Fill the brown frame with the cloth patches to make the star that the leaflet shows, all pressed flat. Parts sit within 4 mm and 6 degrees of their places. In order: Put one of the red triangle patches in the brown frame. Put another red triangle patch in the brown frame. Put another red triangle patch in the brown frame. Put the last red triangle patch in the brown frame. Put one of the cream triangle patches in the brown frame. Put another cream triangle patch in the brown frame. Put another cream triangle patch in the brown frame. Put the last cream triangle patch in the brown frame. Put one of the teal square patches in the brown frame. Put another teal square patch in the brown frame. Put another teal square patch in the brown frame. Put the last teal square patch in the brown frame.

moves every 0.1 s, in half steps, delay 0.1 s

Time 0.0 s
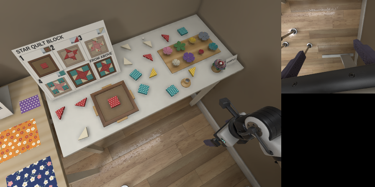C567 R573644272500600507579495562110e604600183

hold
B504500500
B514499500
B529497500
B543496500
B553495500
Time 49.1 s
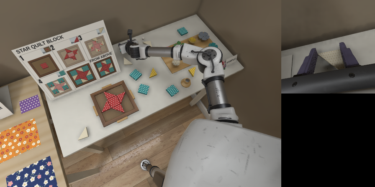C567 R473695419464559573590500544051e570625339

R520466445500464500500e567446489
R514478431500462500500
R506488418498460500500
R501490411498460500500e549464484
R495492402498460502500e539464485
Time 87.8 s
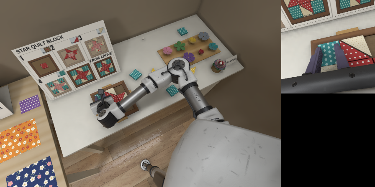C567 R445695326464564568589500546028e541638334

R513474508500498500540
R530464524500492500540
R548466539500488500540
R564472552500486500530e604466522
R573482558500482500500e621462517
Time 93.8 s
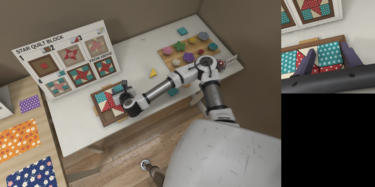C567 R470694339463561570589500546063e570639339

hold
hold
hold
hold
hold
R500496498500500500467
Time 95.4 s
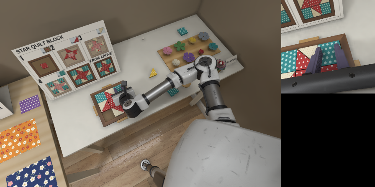C567 R470695339463561570589500546028e570638339

R532464538498500498540
R551466558498500500540
R566474573498500500534e593460490
R571480580496502499500
R573484584
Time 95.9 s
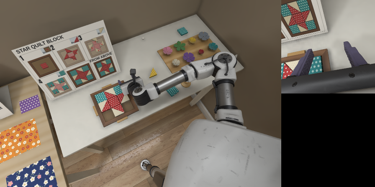C567 R482687352464562569589500546075e585631338

R575488584496500497500
R576492585e587470469
R576494585498500500500e577470467
R576496585496502499500e562474468
R575496584496502497500e558476470
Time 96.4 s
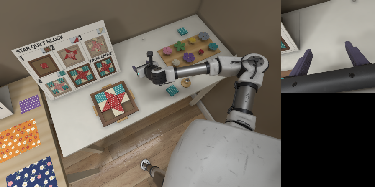C567 R500684372465565568589500546075e608624330

R575498582496500497500e550478470
R575498582e541476473
R576498585498500500500e530476477
R575500584496500497500e519476483
R576500585e515478486
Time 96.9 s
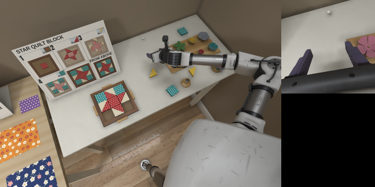C567 R522684396466567566589500545075e620617323

R575500584498502500500e510478490
R576500585496502499500e501476494
R575500582e492478501
R575500584498500498500
R575502582496500497500
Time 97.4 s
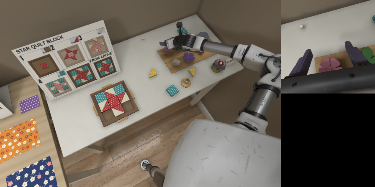C567 R542684418467570564589500545075e621611321

R575502584
R575502584498500500500
R575504584498502498500
R573506582496502497500
R564508572
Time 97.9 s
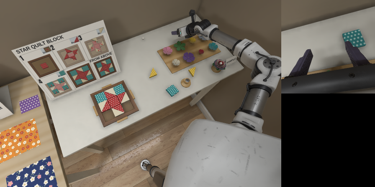C567 R562684441469572563590500544075e619618324

R554512560
R539516545500500498500
R525516531498500498500
R512510514
R503504505
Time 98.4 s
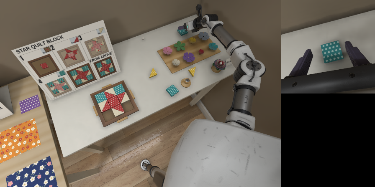C567 R573688453470573561590500544075e610631330

hold
hold
R497514506500494500500
R494528509500490500500
R495538507500492500500
R495534505502496500483
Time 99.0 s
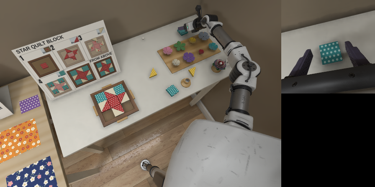C567 R573690454468573560589500546075e607635331

R500528502
R498520502500498500500
R500512500
hold
R502500500
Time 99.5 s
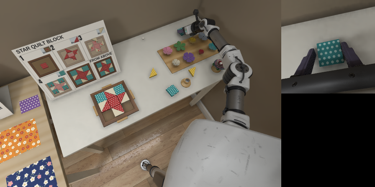C567 R572698455466573559587500550058e604639332

R500500500500500500489
R500500500
hold
hold
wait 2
R498482498500502500490
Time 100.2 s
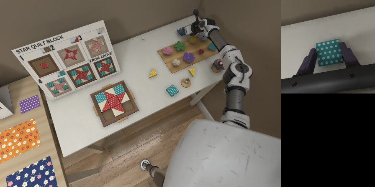C567 R572698455466573559587500550053e604639332

R493462493
R479444478
R465440459
R450448438
R440458424
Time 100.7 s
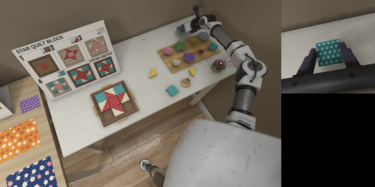C567 R567686449467573560587500549053e611630329

R433470417
R434478413
R432486411
R434488411
R432490411498502500500
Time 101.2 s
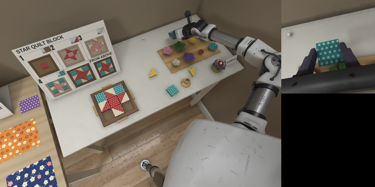C567 R550679427467573560587500549053e620611322

R435494409e502464486
R435496407500500500500e514496488
R437496410
R437494410
R439496408
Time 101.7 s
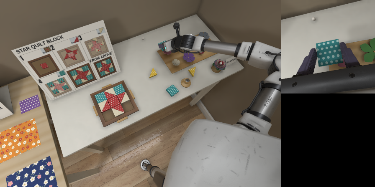C567 R533677403467573560587500548053e621603319

R441500406e495502505
R441502406e488502510
R439500406500502500500e481504515
R442502404e474506520
R444502405e470506523
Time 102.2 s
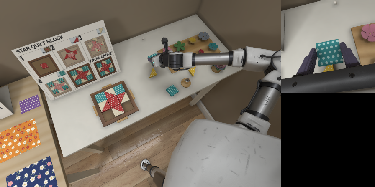C567 R517677378467573560588500548053e619603320

R444502405e461506526
R446504403e452510528
R446506403e443510533
R446508403e435510535
R448510402e423514535
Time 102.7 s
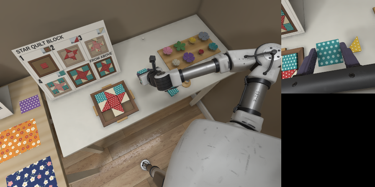C567 R502678353467573560588500548053e608606327

R450510402e413516533
R450512404e399520531
R450518404e386520527
R454524405e381512520
R462530418500502500500e388518513
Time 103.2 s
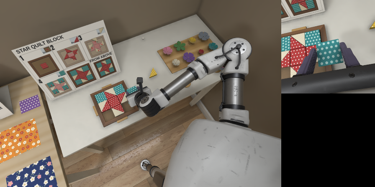C567 R490681329468573560588500548053e584610336

R469534436e407530508
R479536460e440532506
R490534478e463524502
R497522491e487518502
R498508498e498506502
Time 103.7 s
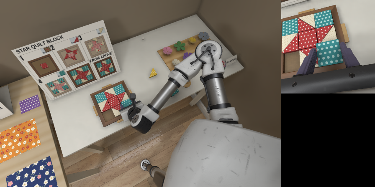C567 R483690315468573560588500547053e563616338

hold
hold
R502506500500500500504
R504510501
R502514500
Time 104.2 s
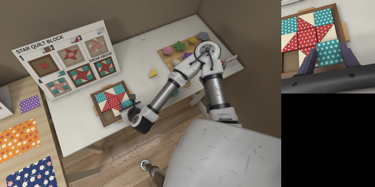C567 R483692314468573560588500547053e563617338

R500514500
R496512501
R496508501500500500510
R498504502500500500508
hold
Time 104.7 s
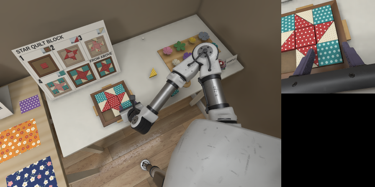C567 R483695315468573560588500547063e562619339

hold
hold
hold
hold
R498494500500500500467
R498490500
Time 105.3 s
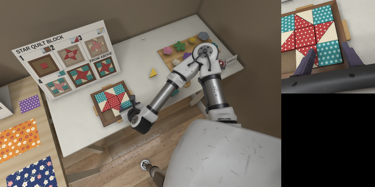C567 R483695315468573560588500547054e562620339

hold
hold
R500506500
R500514500
hold
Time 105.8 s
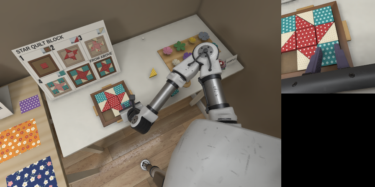C567 R483694315468573560588500547028e562619339

hold
hold
R506486501500504500540
R517470507500510500540
R534464514500522500540
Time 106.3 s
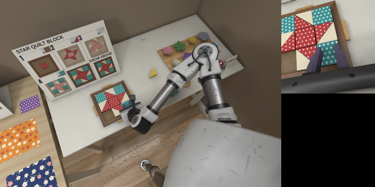C567 R483693315469573561589500545028e562620339

R551470521500532500540e520486500
R559478525500536500540e519478497
R563484525500538500527e513462494
R563490523500540498500e513470496
R563492525500540498500e513468494
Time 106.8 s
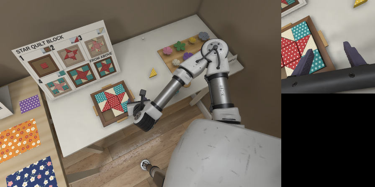C567 R498687320488573567599501517068e567614338

R561496525500540500500e514466492
R563496525502540500500e519476495
R563498523500538498500
R563498523500538498500
R563498523500538500500e530478493
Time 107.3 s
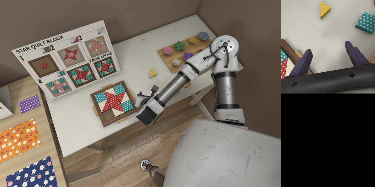C567 R512686326510573568599500485075e573608337

R561498523500540500500e526466490
R561498523500540500500e532480491
R561502523500540500500
R563502523500538500500
R563502523500538498500
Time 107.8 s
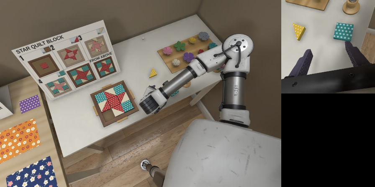C567 R530686333535573558585500448075e582604335

R561502521500538498500
R557506520500538500500
R550510517500532500500
R536512513500524500500
R519508507
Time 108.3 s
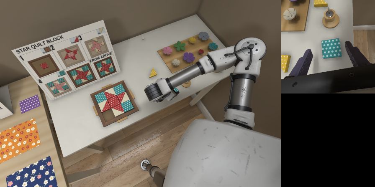C567 R545687338552573544564500423075e593606333

hold
hold
R500500500
R502502500
R505516505500502500500
R509530508500504500500
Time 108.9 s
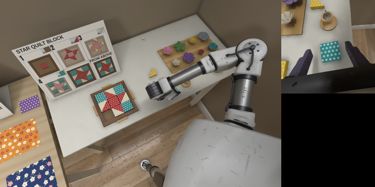C567 R547688339553573542562500422075e595607333

R507536507
R504534503500502500483
R502528500
R500522500
R500512500
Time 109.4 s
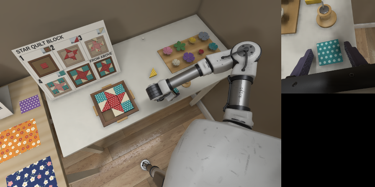C567 R548697340555573541560500420064e595612334

R500504500
hold
R500500500500500500489
hold
hold
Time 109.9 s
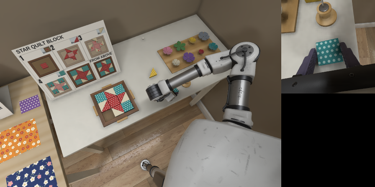C567 R548698340554573541560500420053e594613334

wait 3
R494484497500498500490
R487466494500494500500
R466456486500484500500
R443456478500474500500
R426466469500468500500
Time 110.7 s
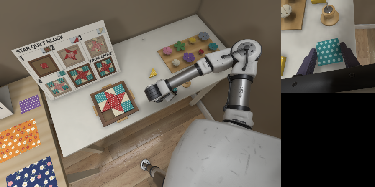C567 R543691338551573546567500425053e593609334

R419476465500464500500
R415484465500462500500
R415488465500462500500
R415494463500462500500
R415496463500462500500
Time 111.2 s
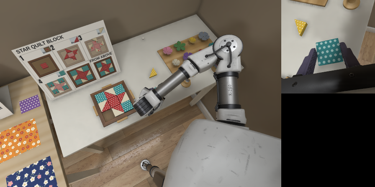C567 R522686329533573560587500451053e575607337

R415496463500460500500
R415496463500462500500
R415498463500462502500
R415500463500462502500
R415500465500462500500
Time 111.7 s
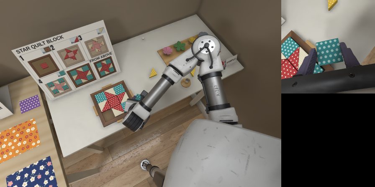C567 R499685319511573568599500484053e556607336

R415502463500462500500
R415504463500460500500
R415504463498460502500e452494481
R416506461498462502500
R416508461500462500500
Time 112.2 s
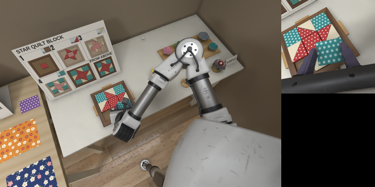C567 R479685310489573568599500516053e541607332

R421512464500464500500
R430516469500468500500
R449520477500476502500
R468522484500486502500
R487516494498494500500
